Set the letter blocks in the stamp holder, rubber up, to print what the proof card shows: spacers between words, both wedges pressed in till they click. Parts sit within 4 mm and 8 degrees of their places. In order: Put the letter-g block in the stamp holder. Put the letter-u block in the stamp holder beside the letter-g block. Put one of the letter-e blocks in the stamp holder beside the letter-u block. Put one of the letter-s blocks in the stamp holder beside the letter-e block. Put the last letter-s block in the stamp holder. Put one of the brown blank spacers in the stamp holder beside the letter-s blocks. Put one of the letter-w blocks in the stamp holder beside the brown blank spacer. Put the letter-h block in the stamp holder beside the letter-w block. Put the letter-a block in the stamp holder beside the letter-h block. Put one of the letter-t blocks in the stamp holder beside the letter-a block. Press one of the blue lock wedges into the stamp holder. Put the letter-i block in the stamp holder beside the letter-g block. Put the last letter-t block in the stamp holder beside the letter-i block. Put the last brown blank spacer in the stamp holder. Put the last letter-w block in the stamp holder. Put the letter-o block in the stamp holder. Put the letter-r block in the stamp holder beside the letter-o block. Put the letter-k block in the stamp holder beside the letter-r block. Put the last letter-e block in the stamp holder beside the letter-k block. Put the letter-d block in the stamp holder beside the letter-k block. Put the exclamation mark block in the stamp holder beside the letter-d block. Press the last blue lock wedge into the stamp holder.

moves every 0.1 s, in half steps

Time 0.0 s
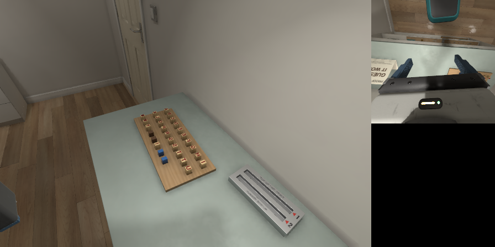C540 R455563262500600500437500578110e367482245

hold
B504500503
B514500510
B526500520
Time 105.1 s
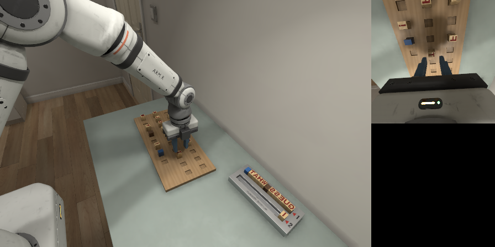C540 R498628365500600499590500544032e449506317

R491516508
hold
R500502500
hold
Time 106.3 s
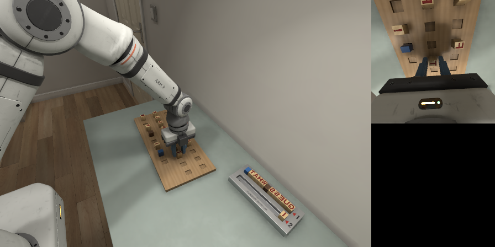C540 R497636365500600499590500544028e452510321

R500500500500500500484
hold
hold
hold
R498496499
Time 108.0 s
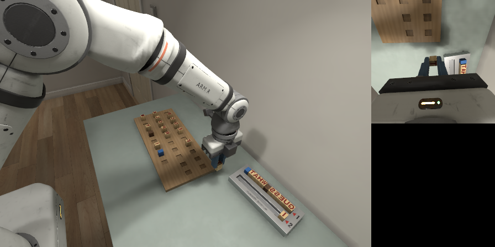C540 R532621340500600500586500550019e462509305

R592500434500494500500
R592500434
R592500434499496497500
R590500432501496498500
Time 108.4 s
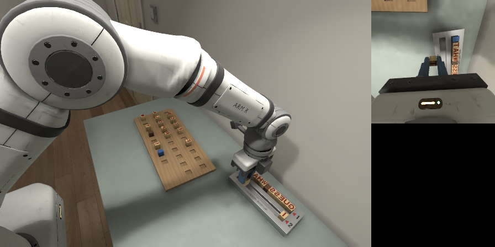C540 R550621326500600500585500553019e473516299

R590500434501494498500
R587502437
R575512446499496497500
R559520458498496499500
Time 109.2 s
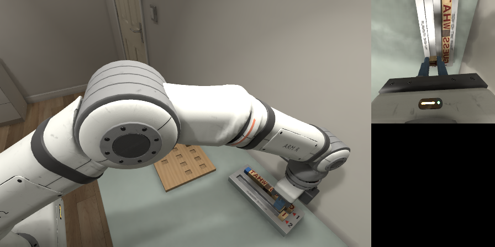C540 R570626311501600500582499557019e487531292

R499500502
hold
hold
hold
R500512500
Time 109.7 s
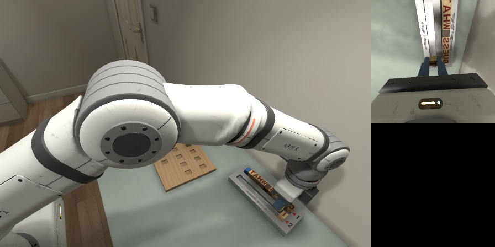C540 R570626311501600500582499557019e487531292

R498526499
R498532499
R500526500
R501522498
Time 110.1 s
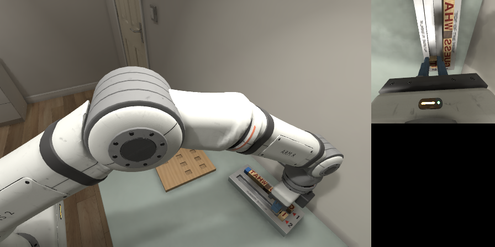C540 R570631311500600500582500557019e488533292

R501522498
R501518496
R503512497
hold
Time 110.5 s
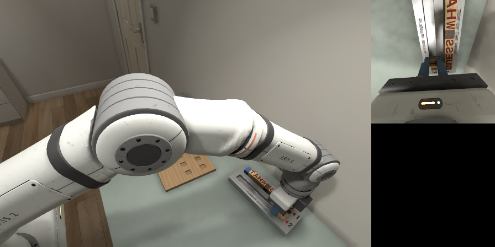C540 R570635311500600500582499557019e489535292

hold
hold
R500502500500500500510
R500502500500500500504
hold
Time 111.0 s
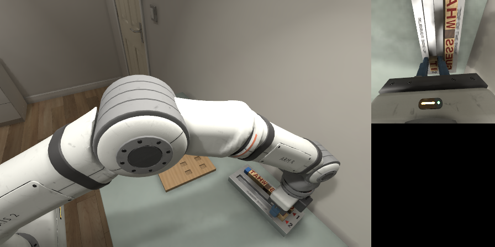C540 R570635311500600500582500557028e489535292

hold
R498498499
hold
R500488500501500498504
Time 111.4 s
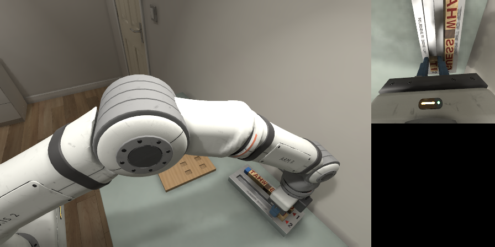C540 R570635311500600500582500557023e489535292

R497468501
R481452513500502500500
R453450536
R430462556500502500505
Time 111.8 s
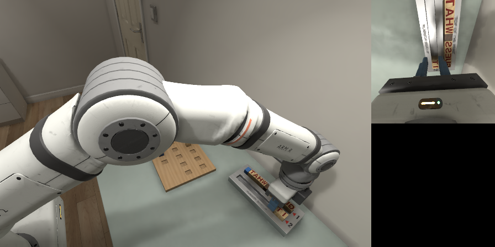C540 R566628314501600500583499556027e485529293

R417480566500504500500
R412494569
R409500570499504502500
R409498572
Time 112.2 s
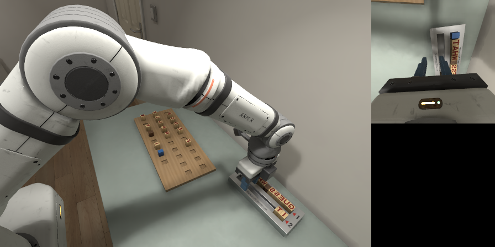C540 R549625328501600500584499554032e474518299

R409498572499504502500
R411500571
R411500571500504500500
R411500571500504500500
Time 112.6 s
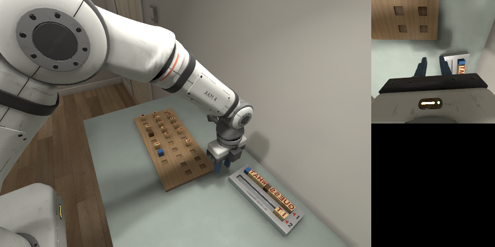C540 R531625343501600499585499552032e465512306

R409498570
R409500570501504503500
R411500571
R411500571502504501500
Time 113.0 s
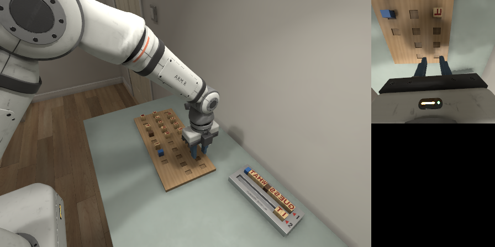C540 R513625357501600500587500550032e456508313

R409500570
R409498570499504502500
R411498571
R411500571499504502500
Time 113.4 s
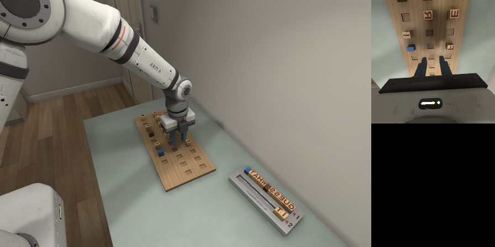C540 R495625372500600499588500548032e447507320

R409500570
R409500570502504501500
R412502569
R420506563502504501500
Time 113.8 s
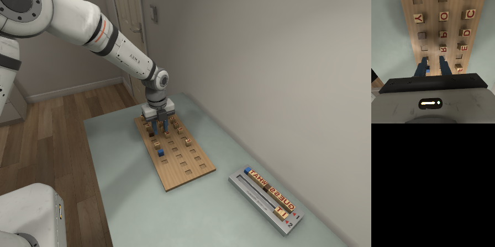C540 R477625386500600500589500546032e438507327

R433514553
R453520538499502502500
R475524520499502502500
R489518507
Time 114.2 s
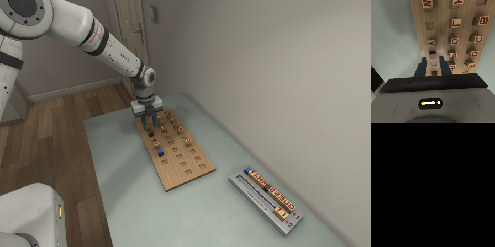C540 R466629395500600499590501544032e434510333

R497508501
hold
hold
hold
R500514500
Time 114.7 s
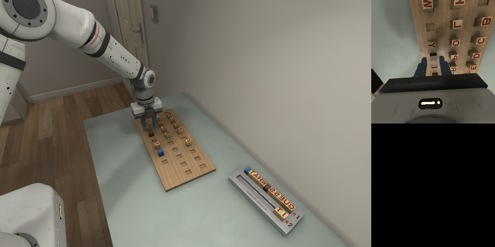C540 R466630395500600499590501544032e434510333

R500526500500500500496
R500532500
R502524501
R501514498
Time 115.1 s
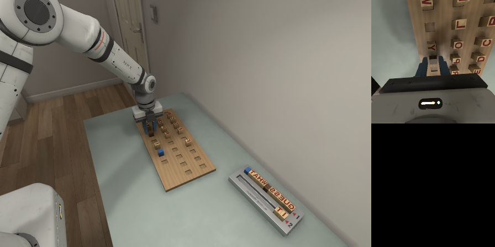C540 R466636395500600499590501544028e436513336

hold
hold
R500500500500500500484
hold
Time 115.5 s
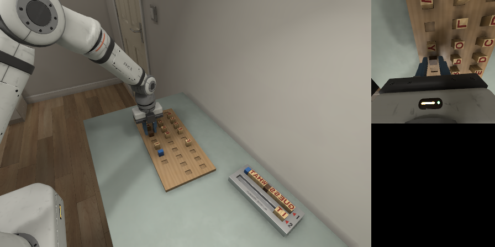C540 R466636395500600499590501544028e436513336

hold
R500498500
hold
hold
R500498500
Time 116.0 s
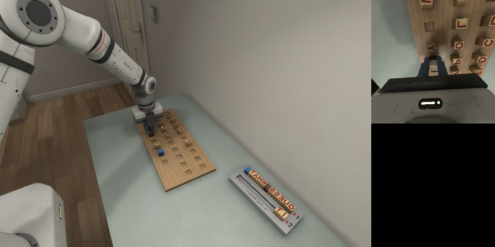C540 R466636395500600499590501544019e436513336

R500484500500500500490
R501464498
R509438490500498500500
R525424480
